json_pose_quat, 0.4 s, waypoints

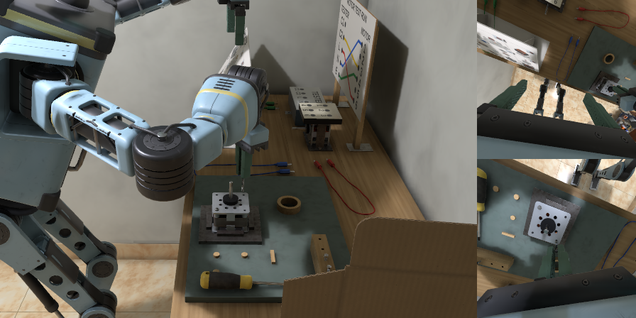R 449 -265 151, 0 1 -100, -41 91 1, 8. L 482 46 376, 0 0 -100, 0 -100 0, 110. Base. Camera 233 -1248 734, 18 86 -48, 98 -19 3
{"right": {"position": [0.449, -0.265, 0.151], "rotation": [0.003, -0.210, 0.978, 0.005], "gripper": 0.008}, "left": {"position": [0.482, 0.046, 0.376], "rotation": [0.000, 1.000, 0.000, 0.001], "gripper": 0.110}, "base": [0.000, 0.000, 0.000]}

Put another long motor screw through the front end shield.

{"right": {"position": [0.450, -0.265, 0.147], "rotation": [0.003, -0.209, 0.978, 0.004], "gripper": 0.000}, "left": {"rotation": [0.000, 1.000, 0.000, 0.000]}}
